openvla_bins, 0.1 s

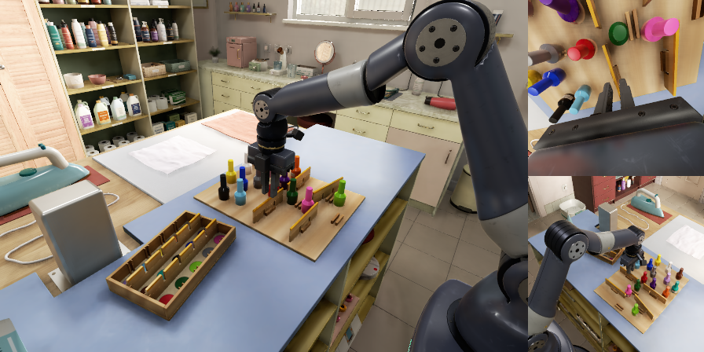R 14 39 754, -2 86 51, 80 32 -51, 15. Base. Camera 492, 2 -86 -51

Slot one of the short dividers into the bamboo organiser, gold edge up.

127 132 131 126 128 128 35 128 128 128
